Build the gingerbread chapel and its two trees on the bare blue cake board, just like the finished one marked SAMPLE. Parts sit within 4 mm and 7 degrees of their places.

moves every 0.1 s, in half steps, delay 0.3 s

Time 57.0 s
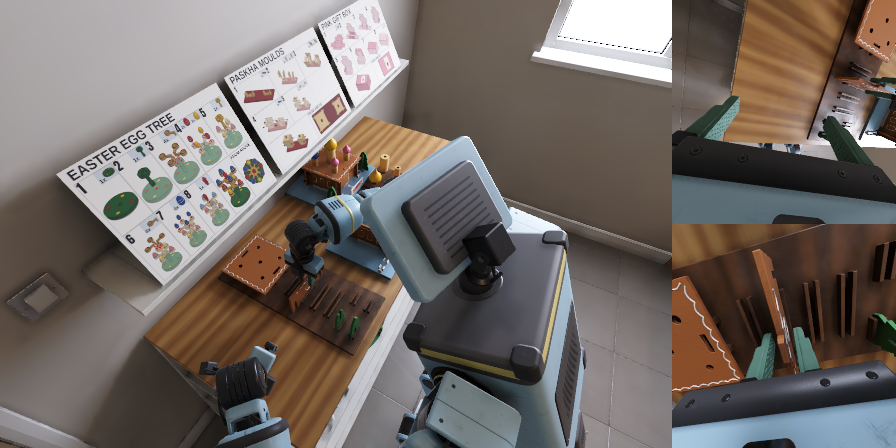C548 R475739405500600499586499449026e544681442 L456710325494592540544467584110e490684237

hold
hold
R500498500
R500478500
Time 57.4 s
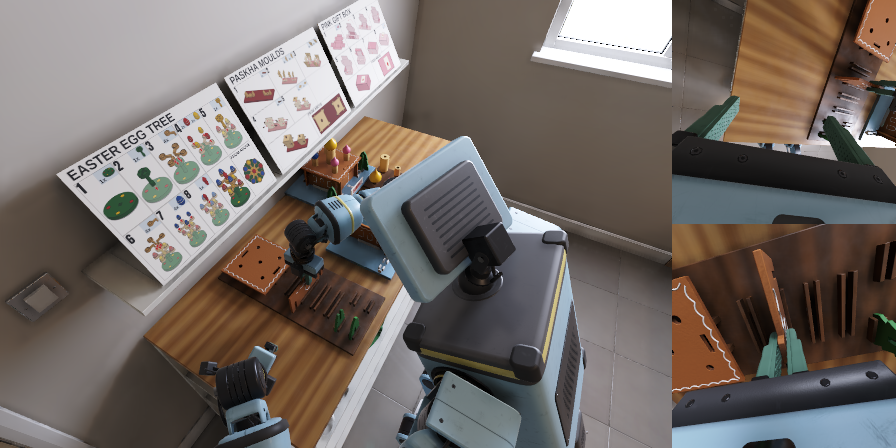C548 R475739405500600499586499449007e543681442 L456710325494592540544467584110e490684237

R501448501
R506420508
R515406519
R528410541
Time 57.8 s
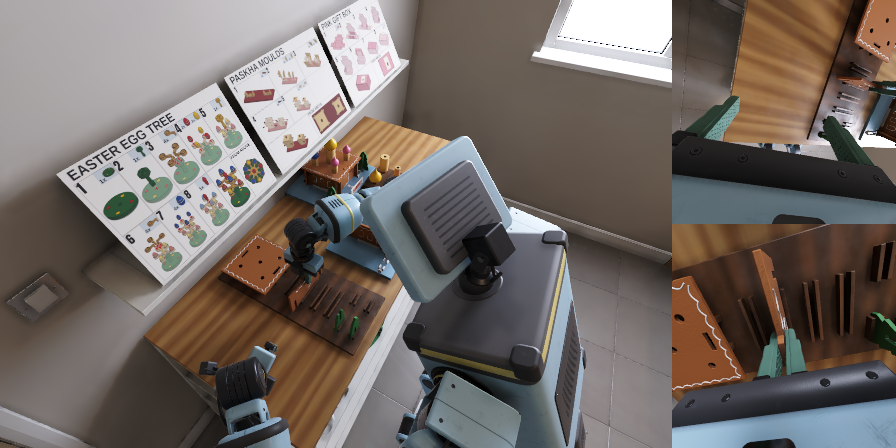C548 R475736405500600500586499449007e544680442 L456710325494592540544467584110e490684237

R541426562
R551454578
R555474588
R558490590
